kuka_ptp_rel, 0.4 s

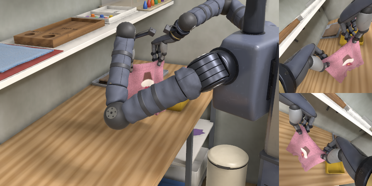R joints 110 20 -93 120 66 -85 102, 458 33 306, 9 11 -99, 99 6 10, 2, tips 18 36 125, 20 55 126, 4 52 126, -13 47 122, -28 49 110. L joints 50 35 -20 121 63 -100 22, 499 155 302, 3 -15 -99, -85 51 -10, 4, tips 15 -33 124, 22 -53 126, 4 -52 126, -13 -48 122, -28 -49 110. Torso joints 723. Base. Camera -564 1144 798, 66 -65 -39, -70 -71 -2

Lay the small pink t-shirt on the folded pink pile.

R: PTP_REL {A1 -0.66, A2 2.22, A3 0.16, A4 -0.51, A5 -0.95, A6 4.40, A7 -6.27}
R: GRIP(0.0)
L: PTP_REL {A1 1.01, A2 3.00, A3 -2.37, A4 2.50, A5 -1.17, A6 1.10, A7 6.71}
L: GRIP(0.0)
